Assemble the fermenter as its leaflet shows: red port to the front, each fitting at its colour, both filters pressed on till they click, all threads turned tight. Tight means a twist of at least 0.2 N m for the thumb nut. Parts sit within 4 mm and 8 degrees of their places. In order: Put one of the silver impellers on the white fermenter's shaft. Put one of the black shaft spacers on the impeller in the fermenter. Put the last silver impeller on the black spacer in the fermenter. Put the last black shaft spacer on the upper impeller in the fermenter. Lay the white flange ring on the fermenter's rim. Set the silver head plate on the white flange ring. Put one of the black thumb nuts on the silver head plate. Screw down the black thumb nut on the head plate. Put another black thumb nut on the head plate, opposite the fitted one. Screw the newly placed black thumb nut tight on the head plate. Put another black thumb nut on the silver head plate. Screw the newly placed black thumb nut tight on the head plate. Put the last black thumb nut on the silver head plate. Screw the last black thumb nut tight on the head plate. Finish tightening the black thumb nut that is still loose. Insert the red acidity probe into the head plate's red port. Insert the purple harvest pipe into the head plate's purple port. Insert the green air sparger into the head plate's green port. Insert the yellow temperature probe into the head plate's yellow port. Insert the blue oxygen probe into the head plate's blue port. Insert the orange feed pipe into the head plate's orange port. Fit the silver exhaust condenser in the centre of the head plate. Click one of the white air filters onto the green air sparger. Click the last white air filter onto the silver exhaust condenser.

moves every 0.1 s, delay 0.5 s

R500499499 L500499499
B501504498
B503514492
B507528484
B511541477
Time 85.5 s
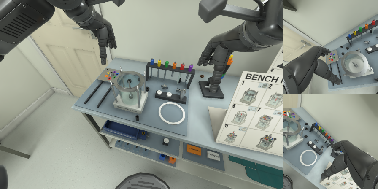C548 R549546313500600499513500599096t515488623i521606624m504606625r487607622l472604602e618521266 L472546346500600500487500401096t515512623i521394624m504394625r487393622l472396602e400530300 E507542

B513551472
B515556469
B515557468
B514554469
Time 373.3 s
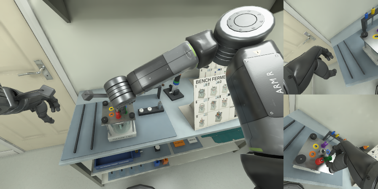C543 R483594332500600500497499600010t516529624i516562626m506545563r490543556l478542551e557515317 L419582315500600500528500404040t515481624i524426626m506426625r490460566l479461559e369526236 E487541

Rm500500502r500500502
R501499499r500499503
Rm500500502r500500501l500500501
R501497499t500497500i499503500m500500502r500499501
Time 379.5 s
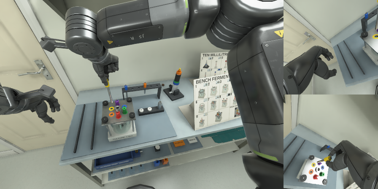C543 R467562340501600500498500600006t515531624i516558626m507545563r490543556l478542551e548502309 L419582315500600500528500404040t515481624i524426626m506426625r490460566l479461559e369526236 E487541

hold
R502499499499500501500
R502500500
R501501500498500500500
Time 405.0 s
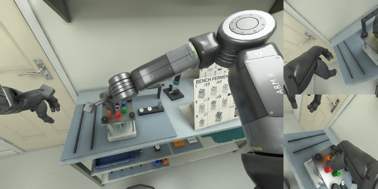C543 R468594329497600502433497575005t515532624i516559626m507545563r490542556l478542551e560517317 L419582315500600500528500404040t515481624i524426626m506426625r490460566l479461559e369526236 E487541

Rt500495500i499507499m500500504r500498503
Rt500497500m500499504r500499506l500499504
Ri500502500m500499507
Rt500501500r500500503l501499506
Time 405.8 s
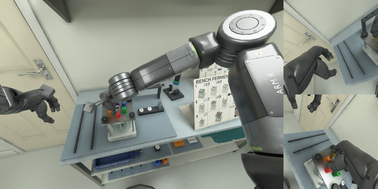C543 R468594329497600502433496575016t515525624i515568625m507545566r490540559l478541552e560517317 L419582315500600500528500404040t515481624i524426626m506426625r490460566l479461559e369526236 E487541

Rm500500502r500500502
R501491499
R501478499e502485493
R501467500e505479490
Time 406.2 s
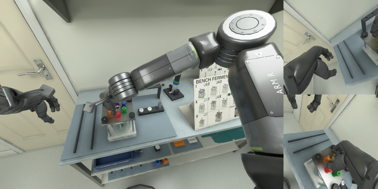C543 R468594329497600502433496575015t515526624i515568626m506544573r490540565l479539559e560517317 L419582315500600500528500404040t515481624i524426626m506426625r490460566l479461559e369526236 E487541

R502462500
R502470499
R501483499
hold
R501499500
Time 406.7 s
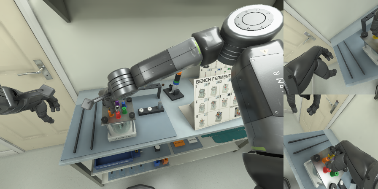C543 R468589329497600502433496575015t515526624i515568625m506544574r490540566l479539559e560515316 L419582315500600500528500404040t515481624i524426626m506426625r490460566l479461559e369526236 E487541

hold
hold
hold
hold
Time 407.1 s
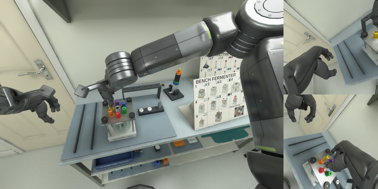C543 R468580329497600502433496575015t515526624i515568625m506544574r490540566l479539559e562509313 L419582315500600500528500404040t515481624i524426626m506426625r490460566l479461559e369526236 E487541

R502499500
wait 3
Rt500499500i500502500m500500501
Rt499491502i500511502m499501512
Rt499478502i501523502m499513534
Rt500468499i504530499m498544547
Rt500471497i508526497m500558537
Rm501543516
Rt500492498m502525502
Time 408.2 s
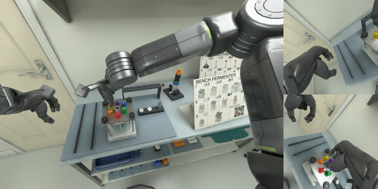C543 R468580329497600502433496575015t515526624i515568626m506543574r490540566l479539559e562509313 L419582315500600500528500404040t515481624i524426626m506426625r490460566l479461559e369526236 E487541

Rm501510499
hold
hold
Rm500501500
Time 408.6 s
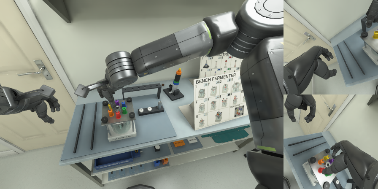C543 R468580329497600502433496575079t515496625i519599626m505581624r490540566l479539559e562509313 L419582315500600500528500404040t515481624i524426626m506426625r490460566l479461559e369526236 E487541

hold
hold
hold
hold
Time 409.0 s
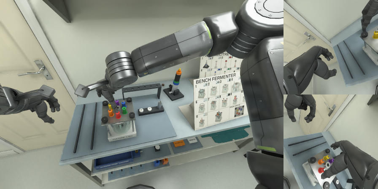C543 R468580329497600502433496575096t515488623i523606624m506606625r490540566l479539559e562509313 L419582315500600500528500404040t515481624i524426626m506426625r490460566l479461559e369526236 E487541

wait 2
R513502507t500509501i500492501m500495500
R526505515500501500500t500515501i500486501m500489500
R537509521500504500500t500515501i500486501m500488500
R540513523500508500500t500513500i500488500m500488500
R539516523499513500500t500513500i500488500m500488500e523507498
R538518524499517499500t500507500i500489500m500488500
R540518525499519499500t500507500i501496500m500488500
R544521526500518499500i500495500m500495500
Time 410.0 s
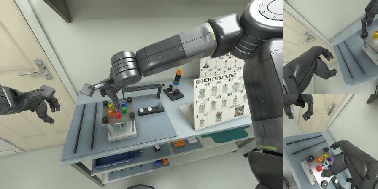C543 R474581333497600502434496575082t515499624i523594625m506599625r490540566l479539559e571511313 L419582315500600500528500404040t515481624i524426626m506426625r490460566l479461559e369526236 E487541

R546522528500517499500m500495500
R546523528500517499500t500499500i500499500m500499500
R545523528499518500500t500504500i500498500m500496500r500500499l500500499e517514498
R543523526499518500500t500501500i500499500m500498500r500500501l500500501e516514498
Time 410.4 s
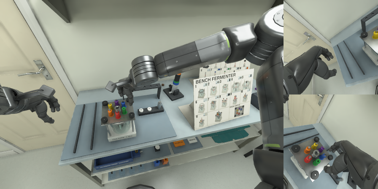C543 R487587341497600502447497585057t515512624i523582626m506586625r490540566l479539559e577513312 L418582315499600500528500404040t515481624i524426626m506426625r490460566l479461559e369526236 E487541

R539523524500519499500t500504500i500497500r499500500l501500500e515522501
R536523522500517499500t501500500i501500500r500500501l500500501e513526502
R536527522500511499500t500499500
R535531521t500499500i500501500e518527497
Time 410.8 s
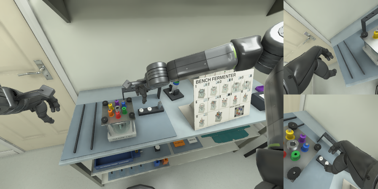C543 R505596352499600501469499595048t515515624i523577626m506578625r490540566l479539559e586520312 L418582315500600500528500404040t515481624i524426626m506426625r490460566l479461559e369526236 E487541

R528531516e515529498
R518528510
R508517504
R503507501
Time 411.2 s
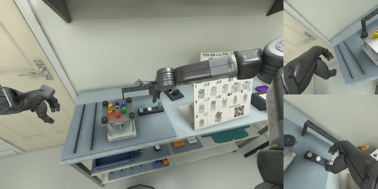C543 R523607363499600500495500600044t515517624i524576626m506576625r490540566l479539560e594530311 L418582315500600500528500404040t515481624i524426626m506426625r490460566l479461559e369526236 E487541

hold
hold
hold
hold
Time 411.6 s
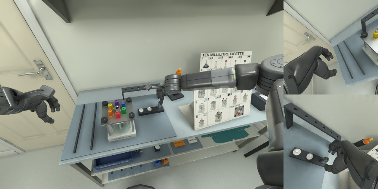C543 R532618369500600500497500600045t515516624i524577626m506576625r490540566l479539560e598538311 L418582315499600500528501404040t515481624i524426626m506426625r490460566l479461559e368526236 E487541

hold
R499498499
hold
hold
R500499499
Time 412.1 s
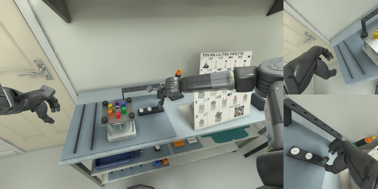C543 R533620369500600500497500600045t515516624i524577626m506576625r490540566l479539560e598539311 L418583315499600500528500404040t515481624i524426626m506426625r490460566l479461559e369526236 E487541

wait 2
R500508499t500506500i500494500m500495500
R500517499500501500500t500511500i500488500m500489500
R501520499t500512500i500487500m500488500
R501517499t500511500i500488500m500488500
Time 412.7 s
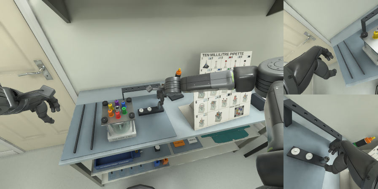C543 R532620369500600500497500600045t515516624i524577626m506576625r490540566l479539560e598539311 L418583315499600500528500404040t515481624i524426626m506426625r490460566l479461559e369526236 E487541

R500509499t500509500i500494500m500495500
Rt500501500i500498500m500495500
Rt500503499i499496499m500499499r500500499l500500499
Rt501508497i499494498m500496498r500500497l501500497
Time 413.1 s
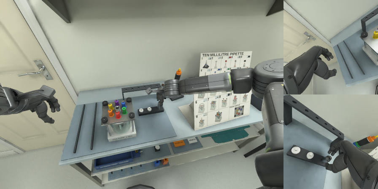C543 R532624369500600500498500600030t515524624i524569626m506569625r490540566l479539560e597541312 L418583315499600500528500404040t515481624i524426626m506426625r490460566l479461559e369526236 E487541

Rt501510497m500497498
Rt501511497i499493498m500495498r500500497l501501497
Rr500500497l501500497
Rr500500497
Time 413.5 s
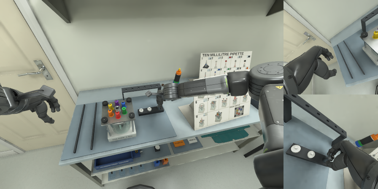C543 R532628369500600500498500600018t515529625i524562626m506562626r490540566l479539560e597543312 L418583315499600500528500404040t515481624i524426626m506426625r490460566l479461559e369526236 E487541

Rr500500497l500500498
R501493499
R501481499r500500497l500500498
R500465499
R499454499m500496499r500501498l500501498
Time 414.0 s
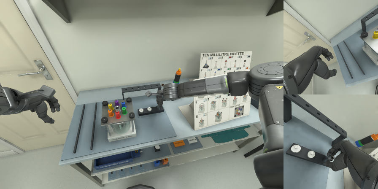C543 R532628369500600500498500600016t515530624i524561626m506561625r490540562l479539556e596543312 L418583315499600500528500404040t515481624i524426626m506426625r490460566l479461559e369526236 E487541

R498446498t502512497i499493498m500495499e505474492
R495444496t502513496m500495498r499501499e502470492
R492444494t502515496i498491498m500494498r499501499l500501499e501472492
R488445492i498491497
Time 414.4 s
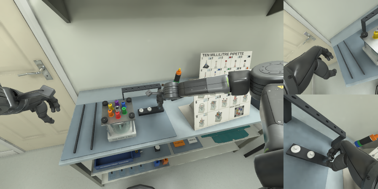C543 R532625369500600500498500600016t515530624i524561626m506561625r490540559l479540554e597542312 L418583315499600500528500404040t515481624i524426626m506426625r490460566l479461559e369526236 E487541

R484448489r500501499l500501499
R478450486m499493497r500502499
R472455482
R466462478
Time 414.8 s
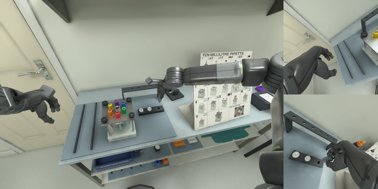C543 R531603368500600500498500600016t515530624i524561626m506561625r490541557l479541552e599529308 L418582315499600500528500404040t515481624i524426626m506426625r490460566l479461559e368526236 E487541

R460471475e471477505
R456480473e465478506
R454488472e461481507
R454495471e459487508
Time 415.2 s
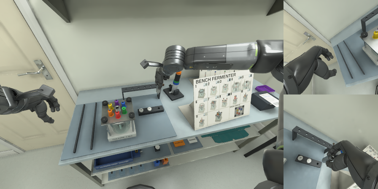C543 R525584364500600500498500600016t515530624i524561626m506561625r490542556l478542551e597522307 L418582315499600500528500404040t515481624i524426626m506426625r490460566l479461559e368526236 E487541

R453498471e456488507
R453502471
R454504471
R457507472
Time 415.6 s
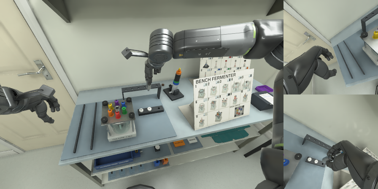C543 R509572355500600500498500600016t515530624i524561626m506560625r490543556l478542551e586513309 L418582315499600500528500404040t515481624i524426626m506426625r490460566l479461559e369526236 E487541

R466510478500500501500
R476514484
R488512491
hold
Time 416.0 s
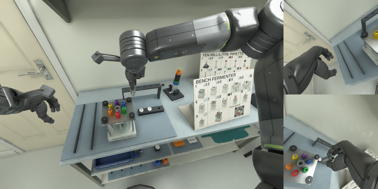C543 R490572344500600500498500600016t515530624i524561626m506560625r490543556l478542551e569508312 L418582315499600500528500404040t515481624i524426626m506426625r490460566l479461559e369526236 E487541

hold
hold
hold
hold
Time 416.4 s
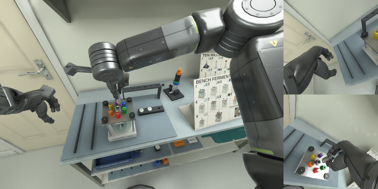C543 R476576336500600500498500600016t515530624i524561626m506560625r490543556l478542551e554509313 L419583315500600500528500404040t515481624i524426626m506426625r490460566l479461559e369526236 E487541

hold
hold
R502499500
hold
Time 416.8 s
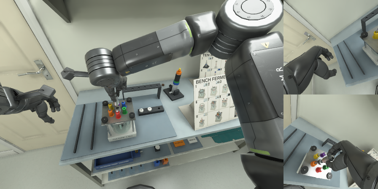C543 R474578335500600500498500600016t515530624i524561626m506560625r490543556l478542551e552510314 L419582315499600500528500404040t515481624i524426626m506426625r490460566l479461559e369526236 E487541

R502499499
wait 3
R501501499
R502503499501500500500
R502505498
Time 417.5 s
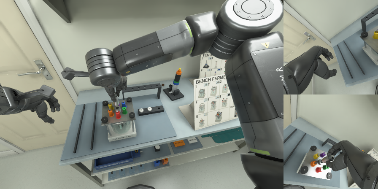C543 R474578335500600500498500600016t515530624i524561626m506560625r490543556l478542551e553510314 L419582315500600500528500404040t515481624i524426626m506426625r490460566l479461559e369526236 E487541

R501505499
R501505499
R501505499
hold
Ri498491497m501495498
hold
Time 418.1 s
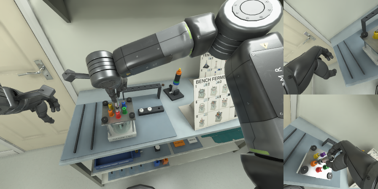C543 R475580335500600501498499600016t515530624i524561626m506560625r490543556l478542551e552510314 L419582315500600500528500404040t515481624i524426626m506426625r490460566l479461559e369526236 E487541

hold
R501502500
R501505500
R502507499
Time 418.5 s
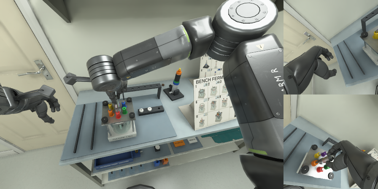C543 R475582334500600501498499600016t515530624i524561626m506560625r490543556l478542551e552511315 L419582315500600500528500404040t515481624i524426626m506426625r490460566l479461559e369526236 E487541

R502506499
R501504499
hold
hold
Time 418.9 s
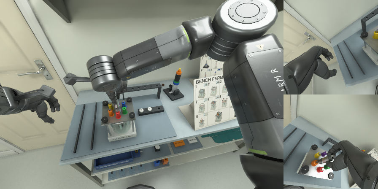C543 R474582335500600501498499600016t515530624i524561626m507561625r490543556l478542551e552511315 L419582315500600500528500404040t515481624i524426626m506426625r490460566l479461559e369526236 E487541

hold
hold
Rt502512497i499493498m499496498
Rt501504499i500498499m500499499
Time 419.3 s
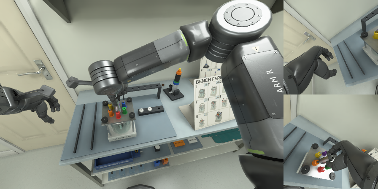C543 R475585335500600501498499600016t515530624i524560626m507561625r490543556l478542551e551513315 L419582315500600500528500404040t515481624i524426626m506426625r490460566l479461559e369526236 E487541

Rt500499500i500501500m500501500
Rt500499500i500501500
Rt500498500i499502500m500502500
Rt500498500i499502500m500502500
Rt500494500i499507500m500507500r500499501l500499501
Rt500494500i500508500m500508500r500500503
Rt500497500m500506500r500499504l501498505
Rr500497504l501499504
Rr500498506l501498504
Rr500500504l501498503
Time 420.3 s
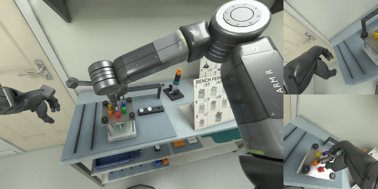C543 R474585335500600501498499600021t515527624i524563626m507563625r490543556l478542551e551513315 L419582315500600500528500404040t515481624i524426626m506426625r490460566l479461559e369526236 E487541

Rr500501504
Rr500500502l500500502
hold
Rr500499501
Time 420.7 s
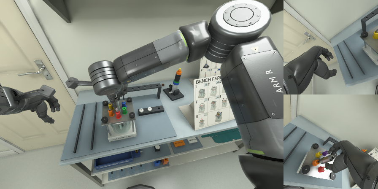C543 R474585335500600501498499600033t515523625i524571626m507571625r490541560l479540555e551513315 L419582315500600500528500404040t515481624i524426626m506426625r490460566l479461559e369526236 E487541

Rl500501501
hold
R502494499
R502484500
R501474500
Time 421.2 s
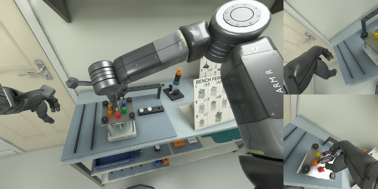C543 R474585335500600501498499600033t515523625i524571626m507571625r490540566l479538559e551513315 L419582315500600500528500404040t515481624i524426626m506426625r490460566l479461559e369526236 E487541

R501467500
R501466499e505483490
R502469499
R501478499
R501488499
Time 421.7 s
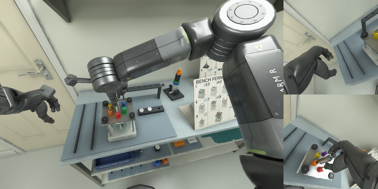C543 R475580335500600501498499600033t515523625i524571626m507571625r490540566l479539559e552510314 L419582315500600500528500404040t515481624i524426626m506426625r490460566l479461559e369526236 E487541

hold
hold
hold
hold
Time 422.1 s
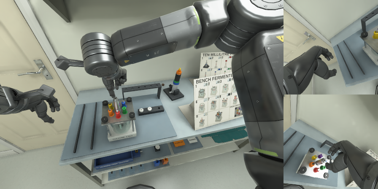C543 R475569335500600501498499600033t515523625i524571626m507571625r490540566l479539559e554505311 L419582315500600500528500404040t515481624i524426626m506426625r490460566l479461559e369526236 E487541

Rt500499500i500501500m500499500
Rt500492501i499510501m499491494
Rt500479501i496522501m498481479
Rt500471500i494528499m499475461
Rt500473497i493524496m501482462
Rm501493476
Rm501498490
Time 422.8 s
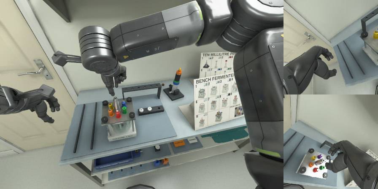C543 R474567334500600501498499600033t515523625i524571626m507571625r490540566l479539559e554504311 L419582315500600500528500404040t515481624i524426626m506426625r490460566l479461559e369526236 E487541

Rm500500494
Rm500500495
hold
hold
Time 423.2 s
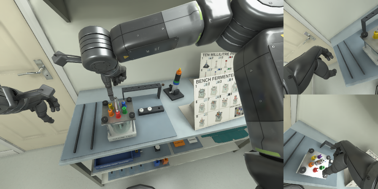C543 R474567334500600501498499600063t515494625i518600626m505544588r490540566l479539559e554504311 L419582315500600500528500404040t515481624i524426626m506426625r490460566l479461559e369526236 E487541

hold
hold
hold
hold
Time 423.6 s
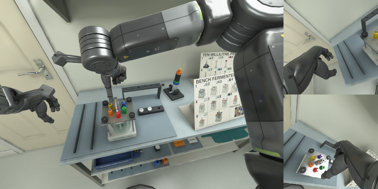C543 R474567334500600501498499600072t515488623i516606623m506543576r490540566l479539559e554504311 L419582315500600500528500404040t515481624i524426626m506426625r490460566l479461559e369526236 E487541

R510504508500501500500t500512502i499487502
R518510516500502500500t500517502i499482502
R526519524500505500500t500516501i499483501
R529526528500508500500t500512500i500487500
R531531530500508500500t500512500i500487500
R530533529500508500500t500514500i500487500
R529536527500508500500t500505500i500497500
